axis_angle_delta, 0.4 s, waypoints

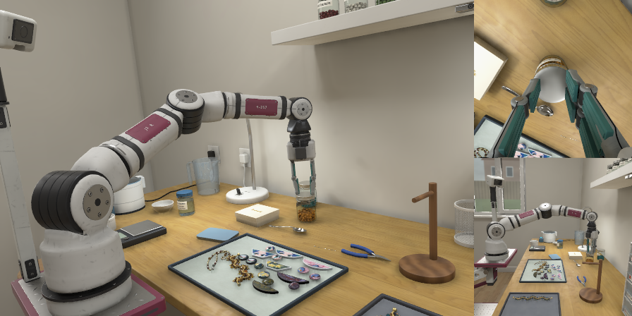R 1010 17 107, 1 -2 -100, 62 -79 2, 34. Camera 129 -753 428, 62 77 -18, 76 -64 -10

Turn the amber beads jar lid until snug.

position: -0.1 0.0 -0.4; rotation: -0.01 0.50 0.87 0.7; gripper: 3.4
